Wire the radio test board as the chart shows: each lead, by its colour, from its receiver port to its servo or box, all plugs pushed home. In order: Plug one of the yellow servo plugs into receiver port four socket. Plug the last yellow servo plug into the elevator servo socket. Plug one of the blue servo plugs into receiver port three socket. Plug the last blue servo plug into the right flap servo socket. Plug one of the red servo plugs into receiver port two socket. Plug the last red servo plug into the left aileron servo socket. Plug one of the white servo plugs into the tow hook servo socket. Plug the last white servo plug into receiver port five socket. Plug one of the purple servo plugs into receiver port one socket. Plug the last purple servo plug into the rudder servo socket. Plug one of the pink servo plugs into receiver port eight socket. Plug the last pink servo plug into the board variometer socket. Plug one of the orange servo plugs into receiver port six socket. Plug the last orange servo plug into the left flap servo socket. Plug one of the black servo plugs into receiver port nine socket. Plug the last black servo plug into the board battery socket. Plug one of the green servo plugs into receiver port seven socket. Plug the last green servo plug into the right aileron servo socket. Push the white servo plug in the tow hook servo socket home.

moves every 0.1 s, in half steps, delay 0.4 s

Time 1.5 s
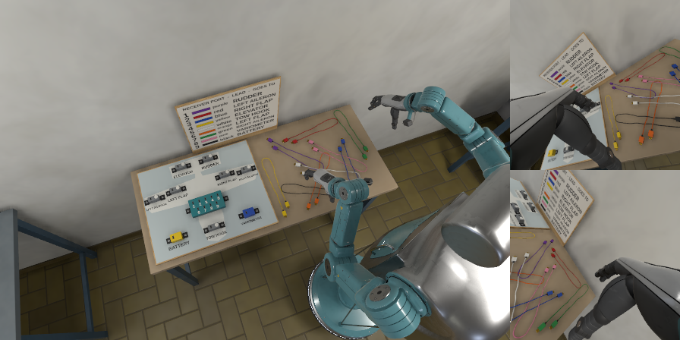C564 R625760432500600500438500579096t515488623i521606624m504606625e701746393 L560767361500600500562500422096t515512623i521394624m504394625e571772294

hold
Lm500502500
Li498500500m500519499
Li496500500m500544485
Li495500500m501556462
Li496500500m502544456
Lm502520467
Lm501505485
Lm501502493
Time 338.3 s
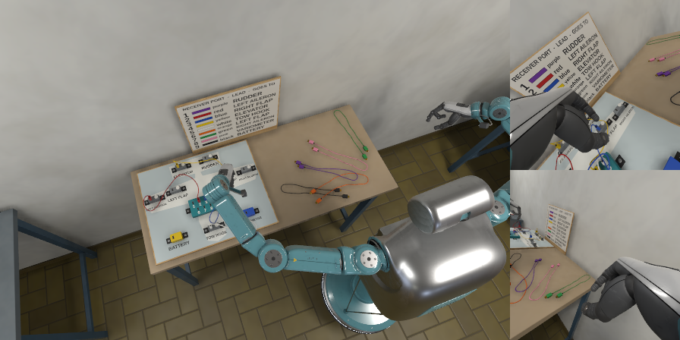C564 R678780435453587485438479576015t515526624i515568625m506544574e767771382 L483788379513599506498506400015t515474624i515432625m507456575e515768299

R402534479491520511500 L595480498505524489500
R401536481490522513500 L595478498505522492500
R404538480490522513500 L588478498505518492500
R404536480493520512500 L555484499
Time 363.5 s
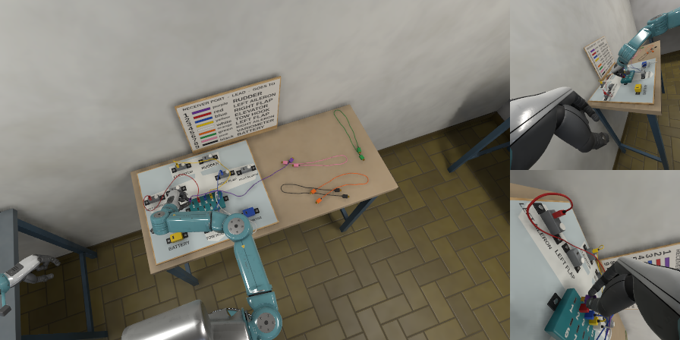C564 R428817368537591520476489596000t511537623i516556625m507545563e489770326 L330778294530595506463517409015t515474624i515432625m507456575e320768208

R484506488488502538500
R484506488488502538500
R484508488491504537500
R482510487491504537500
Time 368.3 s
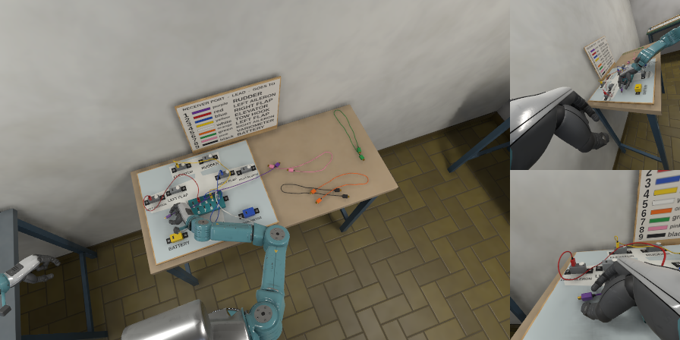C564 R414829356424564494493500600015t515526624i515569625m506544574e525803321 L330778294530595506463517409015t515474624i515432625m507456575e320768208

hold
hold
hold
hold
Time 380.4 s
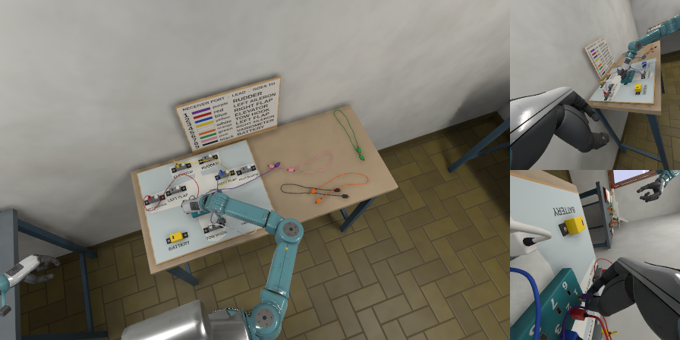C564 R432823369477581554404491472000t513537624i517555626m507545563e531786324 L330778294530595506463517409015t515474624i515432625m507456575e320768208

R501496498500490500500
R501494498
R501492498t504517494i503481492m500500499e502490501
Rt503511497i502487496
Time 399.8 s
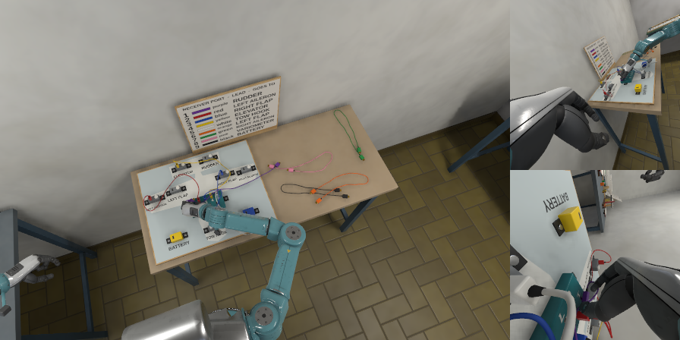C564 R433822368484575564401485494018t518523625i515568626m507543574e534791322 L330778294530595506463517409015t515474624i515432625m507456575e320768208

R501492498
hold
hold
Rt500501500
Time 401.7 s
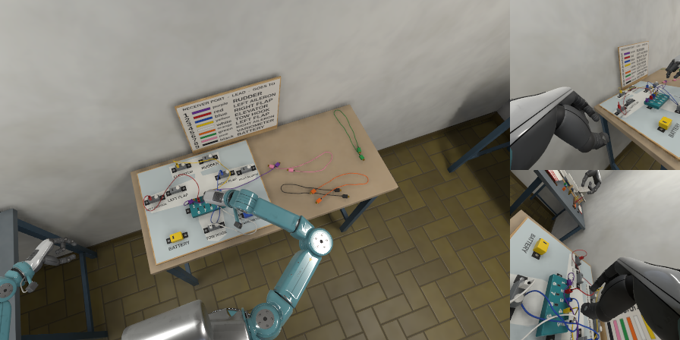C564 R465794362483595527406476523015t515525625i515568626m507543574e558775311 L345780313555581521511518402015t515474624i515432625m507456575e319769211

R594474493474510505500 L552542568499472476500
R594472493475510506500 L555542570498472477500e506502565
R594470493477510507500 L556542573498472480500
R596470494478510505500 L556538573500474481500
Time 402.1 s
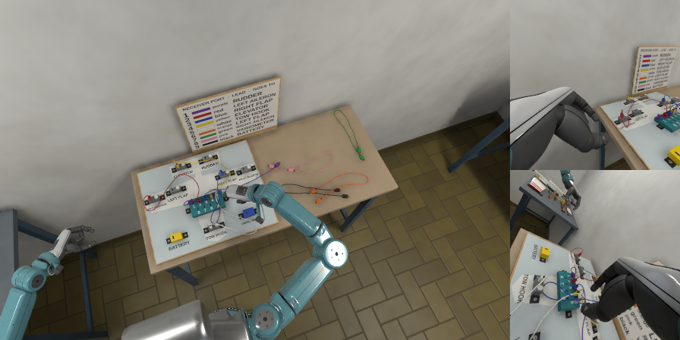C564 R485788359479597508410477537015t515525625i515568626m507543574e567773302 L356788327563571531533512406015t515474624i515432625m507456575e319771220

R587470493482508503500 L554536569499478483500
R553482495489504503500 L532520543500486488500
L509506515
R500500500 L497500501
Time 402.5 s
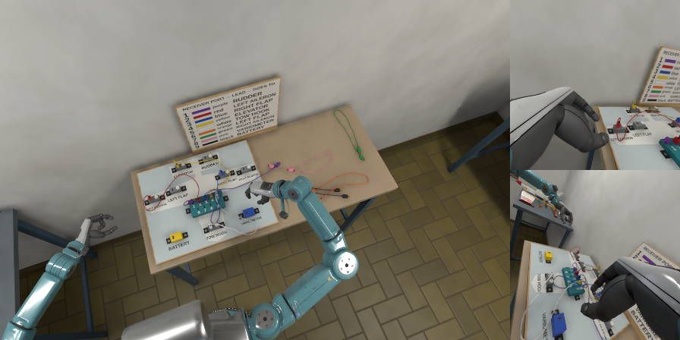C564 R506781356473596493414480548015t515525625i515568626m507543574e572771295 L368796342566562543552504415015t515474624i515432625m507456575e322773235

L497500501500498500500
hold
R500500500
B500499500
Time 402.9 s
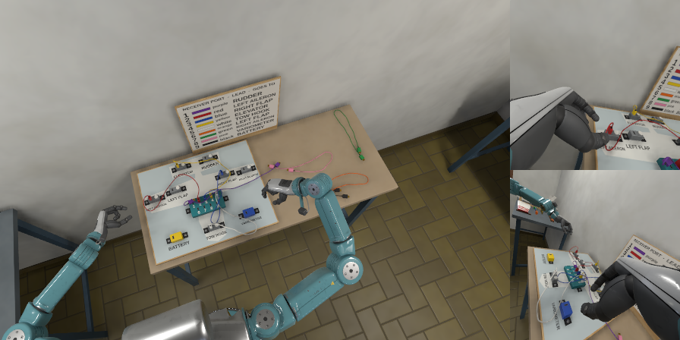C564 R515778355471595487416482551015t515525625i515568626m507543574e573771293 L374800350567557548559500419015t515474624i515432625m507456575e324776241

B500492500
B499480500
B499465500
B499453500
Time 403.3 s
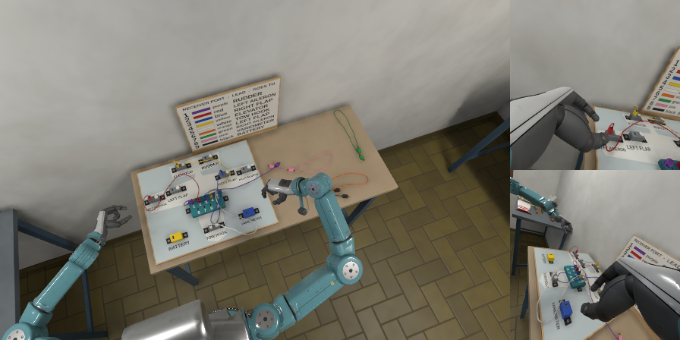C564 R515778355472595487416482551015t515525625i515568626m507543574e573771294 L374800350566557549559500419015t515474624i515432625m507456575e324776241

B499445500
B498442500
B498442500
B498446499
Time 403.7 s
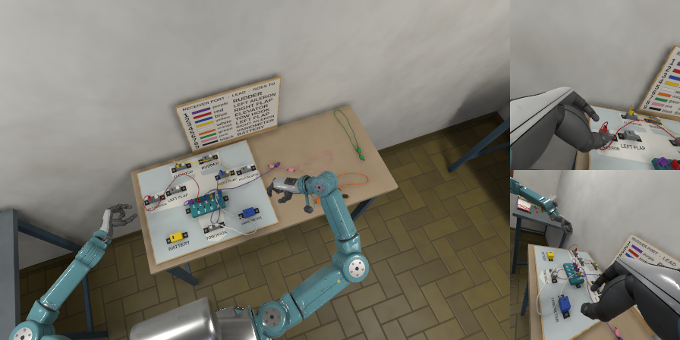C564 R525778358472595487416482551015t515525625i515568626m507543574e587771298 L384800353566557549559500419015t515474624i515432625m507456575e337776245

B499454499
B499466500
B500479501
hold
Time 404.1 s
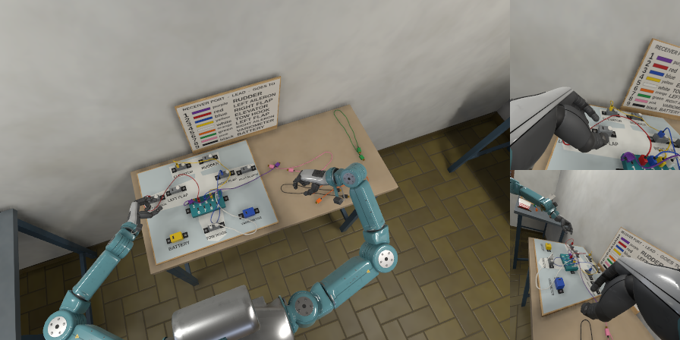C564 R550778366472595487416482551015t515525625i515568626m507543574e611771305 L409800360566557549559500419015t515474624i515432625m507456575e362776253

hold
hold
hold
hold
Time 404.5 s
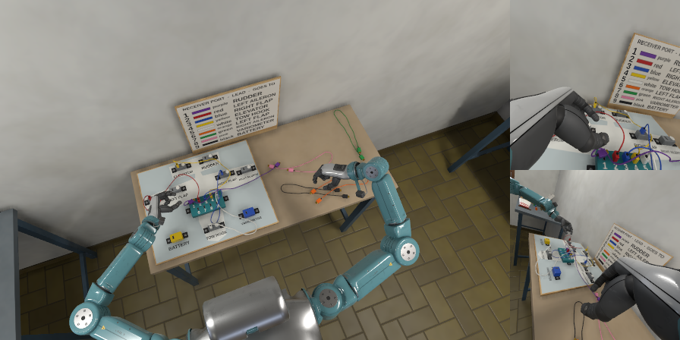C564 R564778370471595487416482551015t515525625i515568626m507543574e621771308 L423800365566557549559500419015t515474624i515432625m507456575e372776256

hold
hold
L498534496500498500500
L496566495500496500500
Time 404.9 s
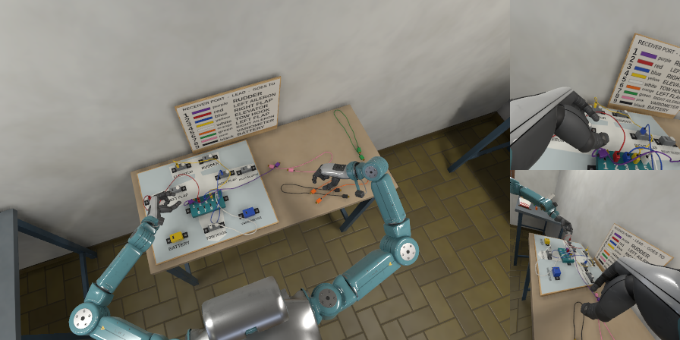C564 R562778370472595487416482551015t515525625i515568626m507543574e621771308 L422800364566557549559500419015t515474624i515432625m507456575e371776256

L494578494500496500500
L493570496500496500500
L498560496500496500500
L499548497500496500500
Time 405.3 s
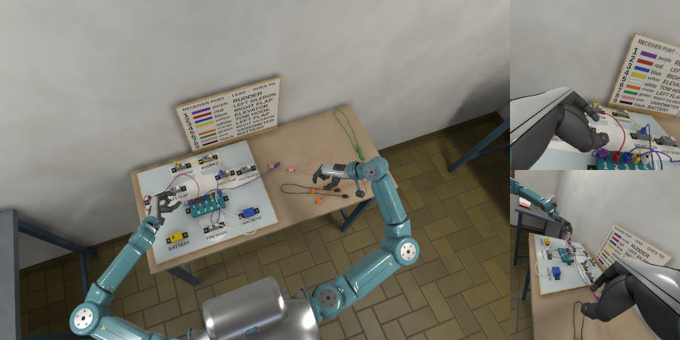C564 R563778370472595487416482551015t515525625i515568626m507543574e621771308 L421805364566557549560500420015t515474624i515432625m507456575e372780255

L500528500
hold
hold
hold
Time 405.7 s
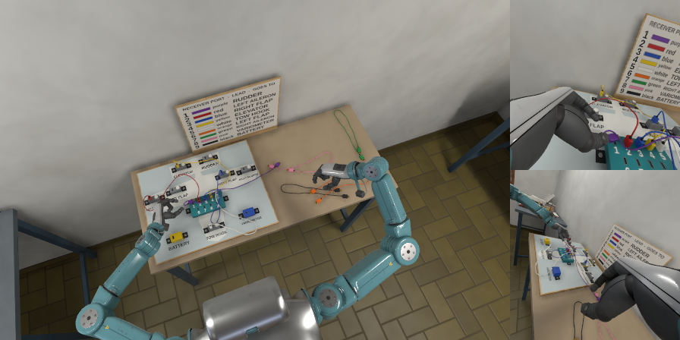C564 R563778370472595487416482551015t515525625i515568626m507543574e621771308 L420817363564557551562500422015t515474624i515432625m507456575e372786254

hold
L517504511e506500518
L534508521500498500500
L537512523
L532516520500498500500
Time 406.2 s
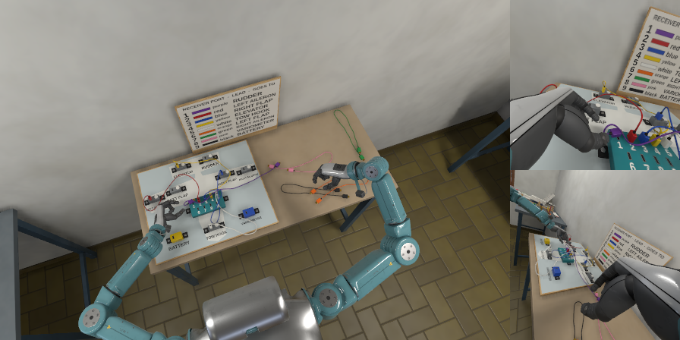C564 R563778370472595487416482551015t515525625i515568626m507543574e621771308 L420821363564557552563500422015t515474624i515432625m507456575e373788254

L522522514
L515522510
L508520505
L505518503
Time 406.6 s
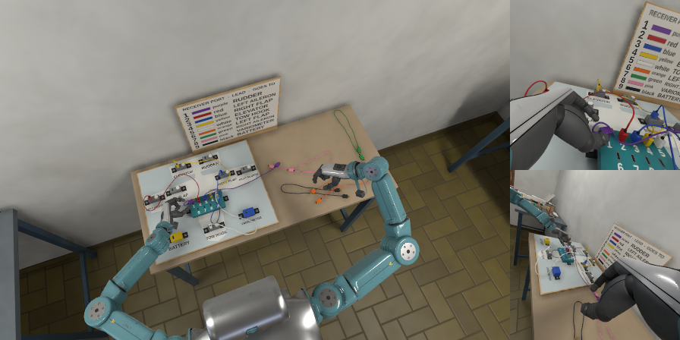C564 R563778370472595487416482551015t515525625i515568626m507543574e621771308 L427823368563557552564500423015t515474624i515432625m507456575e376791261

hold
L502508501
Lt497500500
hold
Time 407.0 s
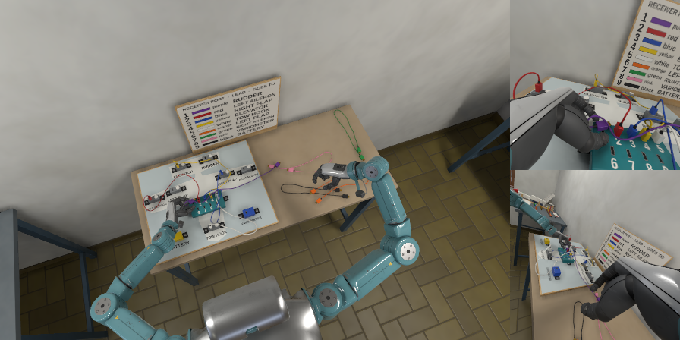C564 R563778370472595487416482551015t515525625i515568626m507543574e621771308 L430827369563557553564500423015t517474624i515432625m507456575e378794263

L500506500t496500500
hold
L500504500t495501500
L500496500
L497488498t495501500
L483480485t496501500
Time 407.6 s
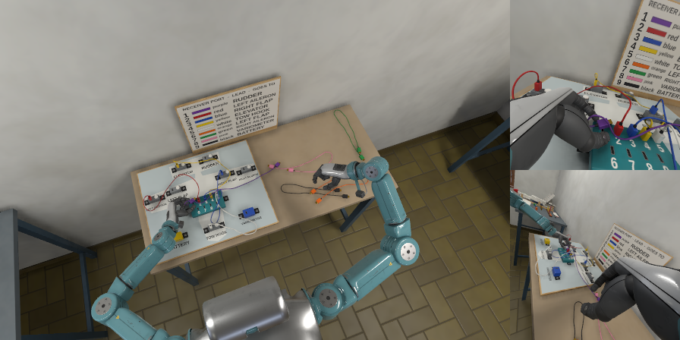C564 R563778370472595487416482551015t515525625i515568626m507543574e621771308 L430828369563557553564500423015t517474624i515432625m507456575e378795263

L469476474t500500501
L464474468t502500500e477470462
L464478471e480470464
L478486482
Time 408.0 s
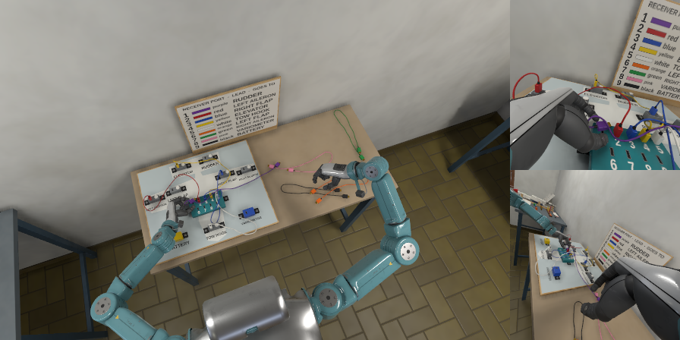C564 R563778370472595487416482551015t515525625i515568626m507543574e621771308 L428825368563557552564500423015t513475624i515432625m507456575e377793261

L493496493t501500500
hold
hold
hold
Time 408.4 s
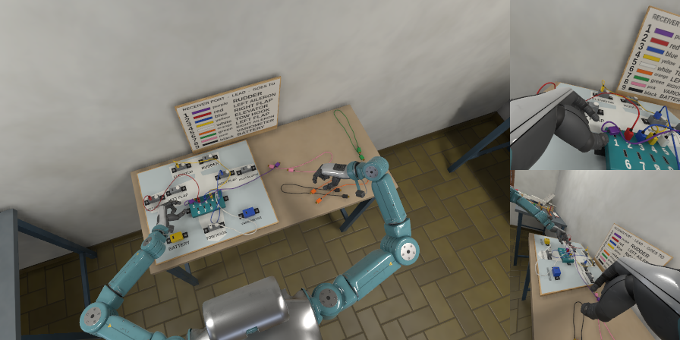C564 R563778370472595487416482551015t515525625i515568626m507543574e621771308 L422821362563557553564500423015t514474624i515432625m507456575e373788254

L515504514500502500500
L531508526500504500500
L533514530500506500500
L527518524500506500500
L518522516
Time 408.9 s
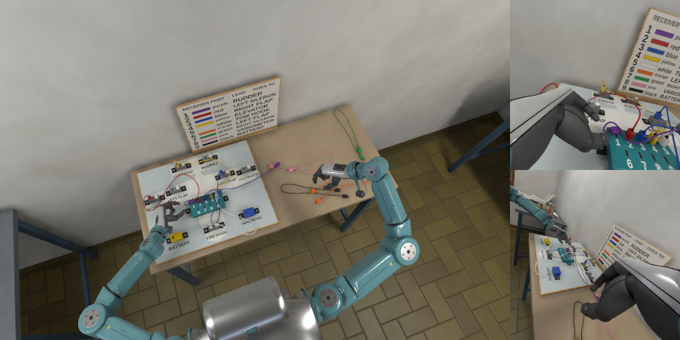C564 R562778370472595487416482551015t515525625i515568626m507543574e621771308 L423821363563557552564500423015t515474624i515432625m507456575e373788255

L513522510
L507520507
L506518506
hold
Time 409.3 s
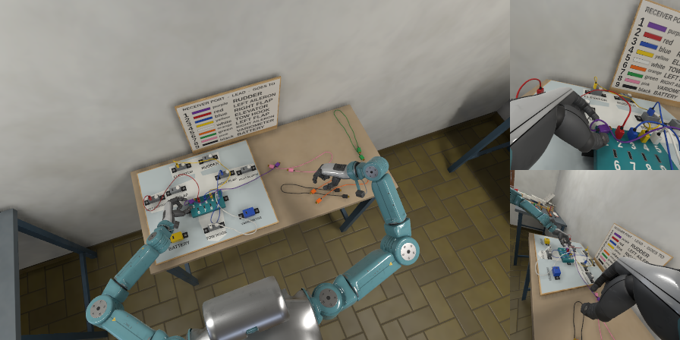C564 R563778370472595487416482551015t515525625i515568626m507543574e621771308 L428824368565557550561500420015t515474624i515432625m507456575e376790261

L500508500
Lt497500500
Lt496500500
hold
